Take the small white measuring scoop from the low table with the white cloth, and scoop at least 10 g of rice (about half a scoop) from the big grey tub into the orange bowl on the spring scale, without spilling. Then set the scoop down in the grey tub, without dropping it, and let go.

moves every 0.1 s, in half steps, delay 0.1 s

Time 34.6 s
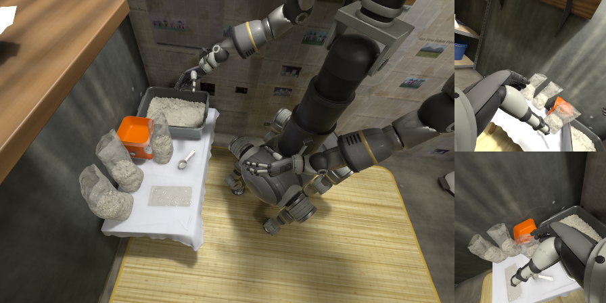C557 R465653420467550420423534553081t513490603i518589604m503590605r489590602l476588586e562580442 L534654343431533564569506572081t513510603i518411604m503411605r489410602l476412586e630584333

hold
R498496491501498496500e496494515 L510496488
R495490474502496492500e491490531 L525492470
R492482454505492491500e495498511 L542486448
R492476441506490487500e501510473 L555482432
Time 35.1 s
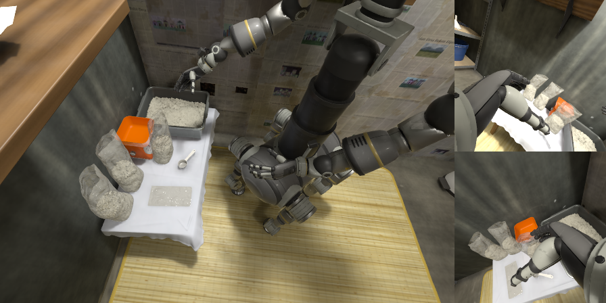C557 R464652416471552420423536552081t513490603i518589604m503590605r489590602l476588586e561579445 L538653338431533564569506572081t513510603i518411604m503411605r489410602l476412586e633583331

R490474435507490481500e498512462 L562478420
R488474432510490480500e486510475 L566478417
R488474432509488482500e476506491 L566476417
R488472432509488482500e465502498 L566476417
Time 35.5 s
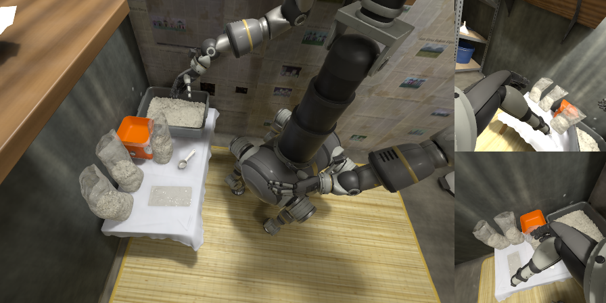C557 R462646402484560421424543548081t513490603i518589604m503590605r489590602l476588586e560581440 L551648322431533564569506572081t513510603i518411604m503411605r489410602l476412586e644578320

R488472432509488482500e455500504 L566478417
R487472430509488482500e452502494 L566478417
R489474430507488481500e454506479 L566478417
R489472430507488481500e454506466 L566478417
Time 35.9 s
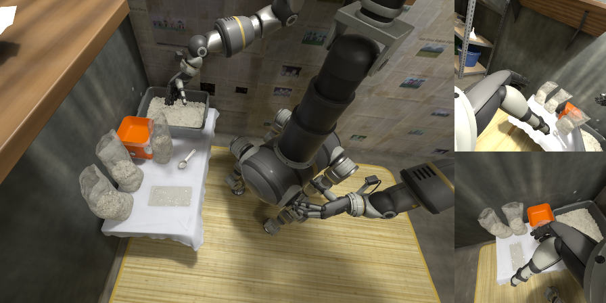C557 R460641387499566425426550545081t513490603i518589604m503590605r489590602l476588586e551581439 L565643304431533564569506572081t513510603i518411604m503411605r489410602l476412586e653570309

R489476437507490483500e456504466 L561480426
R490480449506492487500 L549484439
R494488469505494491500 L530488461
R498494487 L513494483
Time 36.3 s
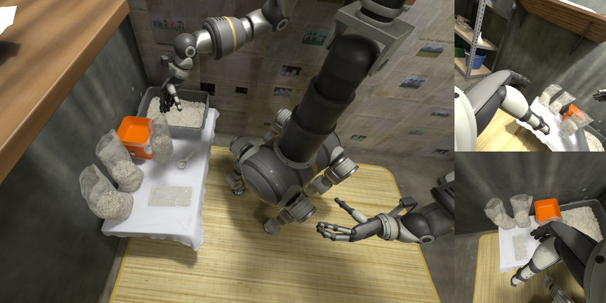C557 R459636375512569429429556543081t513490603i518589604m503590605r489590602l476588586e542582432 L577639289431533564569506572081t513510603i518411604m503411605r489410602l476412586e657564302

hold
R500500500
hold
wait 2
R500506500e500506500 L500506500e500506500
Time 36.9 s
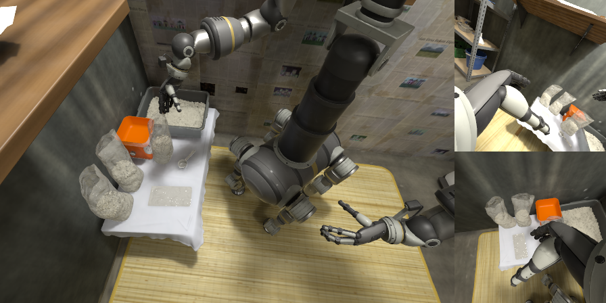C557 R459636374513569429429556542081t513490603i518589604m503590605r489590602l476588586e541582431 L578639288431533564569506572081t513510603i518411604m503411605r489410602l476412586e658563301

R500518500e500516500 L500518500e500518500
R500530500e500530500 L499530502e500528500
R500540500e500538500 L500540500e501538498
R502548501e500544500 L502548501e496544499
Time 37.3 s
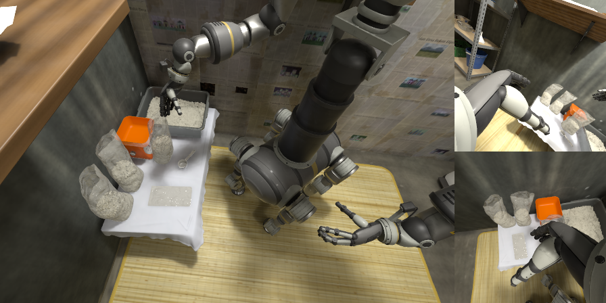C557 R459640374513569429429556542081t513490603i518589604m503590605r489590602l476588586e541586431 L578644288431533564569506572081t513510603i518411604m503411605r489410602l476412586e657566301

R502556501501500498500e501544498 L502554501501500498500e492548500
R502554501e499542498 L501552502e492546500
R499544502e500540500 L502544501e497540497
R501540502e499540502 L502540501e497536495
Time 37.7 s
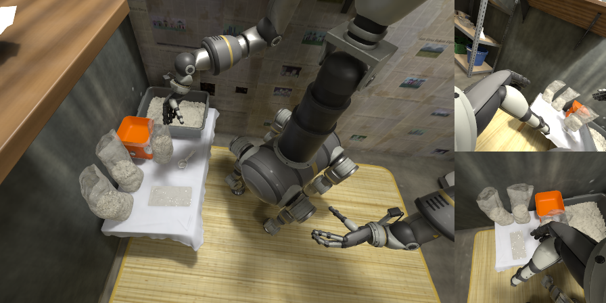C557 R459652374514569429430557543081t513490603i518589604m503590605r489590602l476588586e541595431 L578655289431533564569505572081t513510603i518411604m503411605r489410602l476412586e656576301

R502540501e499540502 L502540501e498536493
R502544501e499540502 L500542500e498536493
R500544500502500499500e500542500 L500542500502500499500e495538494
R502542501e500540500 L502540501e498536493
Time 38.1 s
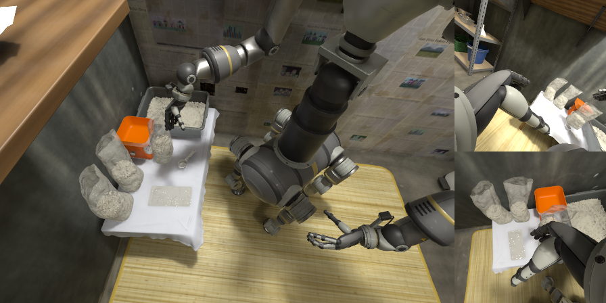C557 R460661375514570430430557543081t513490603i518589604m503590605r489590602l476588586e541604431 L579664289431533564569505572081t513510603i518411604m503411605r489410602l476412586e655584299

R502540501500500500500e499540502 L502540501e496536493
R501542502e501538502 L502542501e494536492
R500542500e500538500 L499540502e493536494
R500542500e498536499 L498540499e491536493
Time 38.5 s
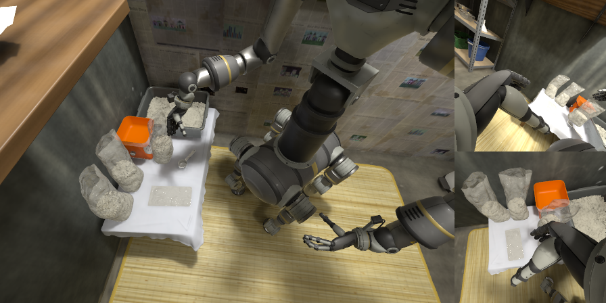C557 R460670375514570430430557543081t513490603i518589604m503590605r489590602l476588586e541612431 L579673289431533565569504572081t513510603i518411604m503411605r489410602l476412586e654592298

R500540500e498536499 L500542500e490536493
R498538499e498534501 L500540500e492534491
R499538498e498534499 L498540499e490534491
R496534499e498534499 L497536497498500501500e490534491
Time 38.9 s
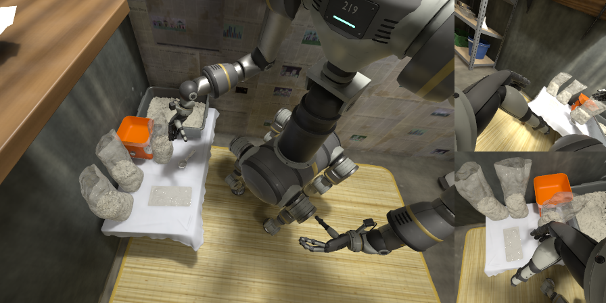C557 R460679375514570430430557543081t513490603i518589604m503590605r489590602l476588586e540620431 L579681289431533565569504572081t513510603i518411604m503411605r489410602l476412586e652599296

R497524497498500501500e499532502 L497528497e495528490
R497514497e499524504 L497516497499500502500e498518491
R497502497497500503500 L497504497499500502500e500508494
L498500499
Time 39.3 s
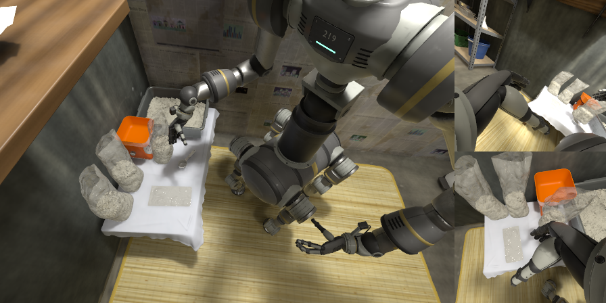C557 R459683374513570429429557542081t513490603i518589604m503590605r489590602l476588586e540626431 L578686288431533564569505572081t513510603i518411604m503411605r489410602l476412586e651605294

R500500500500500500500
hold
R500504500
R501502504 L501498498
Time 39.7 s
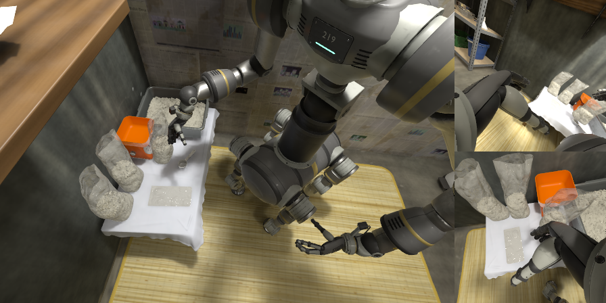C557 R459683374513569429429556542081t513490603i518589604m503590605r489590602l476588586e540627431 L578686288431533564569506572081t513510603i518411604m503411605r489410602l476412586e651605294

R502496521504496495500 L498486479
R504492545506492487500 L497470453
R505488568507490481500 L495454432
R507486583510488478500 L494444419
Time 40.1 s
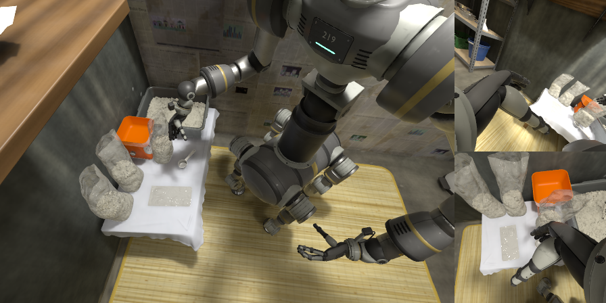C557 R459682380520570432431560541081t513490603i518589604m503590605r489590602l476588586e538625435 L577682281431533564569506572081t513510603i518411604m503411605r489410602l476412586e652603291

R506484587511486476500 L494440411
R507484585511484476500 L494440413
R506486574510486480500 L494448426
R504490557506490485500 L494460442
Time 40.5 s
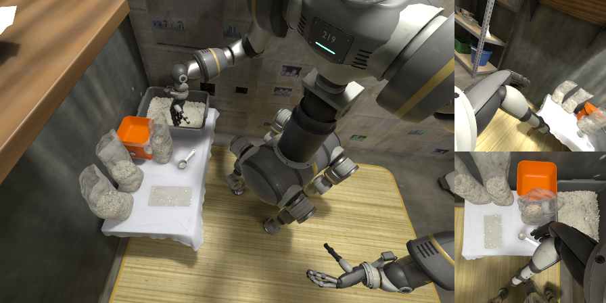C557 R461678399538571440437567540081t513490603i518589604m503590605r489590602l476588586e532618447 L576669263431533564569506572081t513510603i518411604m503411605r489410602l476412586e653594280

R501494532 L497480468
R501498511503498497500 L499494489
hold
R501502498500500500500
